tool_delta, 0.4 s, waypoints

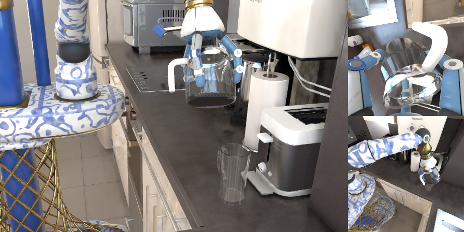R 79 211 719, 16 92 -35, 39 26 88, 98, tips 0 -60 147, 48 27 147, -48 27 146. Camera 495, 1 38 93, 100 -2 0

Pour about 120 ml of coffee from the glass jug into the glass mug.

R461487552505483471485t500531497i456480487m544477487
